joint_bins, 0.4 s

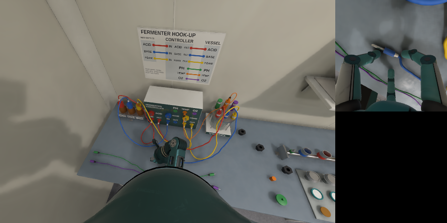R joints 11 -4 107 44 -110 87, 342 28 16, 0 5 -100, 8 -100 -5, 57, tips 0 -37 152, 31 18 152, -32 18 152. Torso joints 777. Base. Camera 104 -1 815, 61 -1 -79, -1 -100 0

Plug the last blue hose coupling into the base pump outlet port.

129 129 127 128 127 127 7 128 147 121 105 114 118 151 115 118 128 128 128 128
